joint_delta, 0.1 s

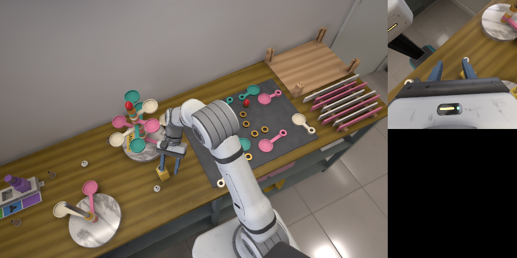R joints -9 36 110 33 67 27, 445 172 168, -49 42 -76, 64 77 1, 47. Torso joints 611. Base. Camera 33 199 1193, 46 -17 -87, -42 -91 -5

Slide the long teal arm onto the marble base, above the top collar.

R549535439419562445500
